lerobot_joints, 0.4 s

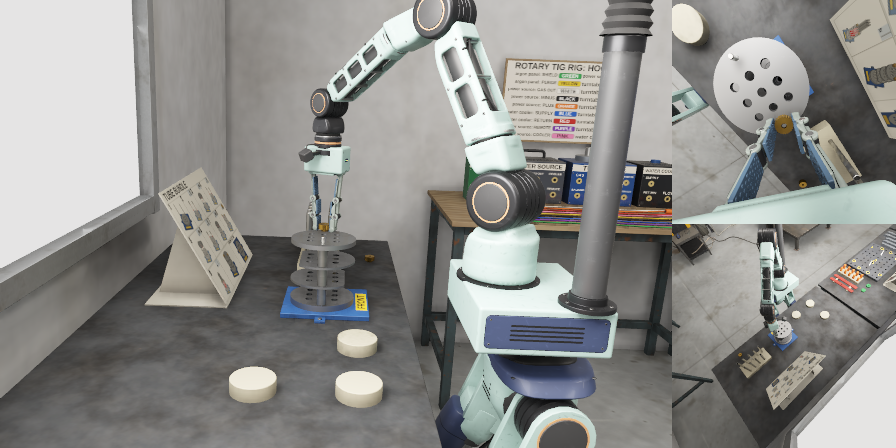R joints 44 21 -1 104 0 54 -115, 362 -334 1040, 0 -1 -100, 94 -34 0, 28. Torso joints 397. Base. Camera 326 1034 1360, 1 -97 -23, -100 -2 4
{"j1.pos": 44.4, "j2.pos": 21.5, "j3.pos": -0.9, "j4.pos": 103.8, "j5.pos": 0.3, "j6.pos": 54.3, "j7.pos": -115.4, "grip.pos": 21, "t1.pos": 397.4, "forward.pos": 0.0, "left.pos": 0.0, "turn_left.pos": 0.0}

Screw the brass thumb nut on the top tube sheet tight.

{"j1.pos": 36.8, "j2.pos": 21.8, "j3.pos": -10.3, "j4.pos": 103.7, "j5.pos": 4.6, "j6.pos": 54.6, "j7.pos": -69.6, "grip.pos": 0, "t1.pos": 397.5, "forward.pos": -0.2, "left.pos": -0.1, "turn_left.pos": 0.0}
